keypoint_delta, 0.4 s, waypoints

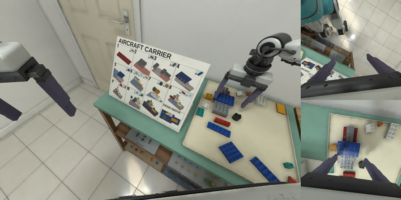R 373 431 359, 0 100 0, 86 0 -51, 108. L -274 253 169, 0 100 0, -100 0 -9, 128. Base. Camera 497, 0 77 64, 100 0 0

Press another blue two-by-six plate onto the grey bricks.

R520496356526500531475499469 L500500500501500499501500499 B500500500
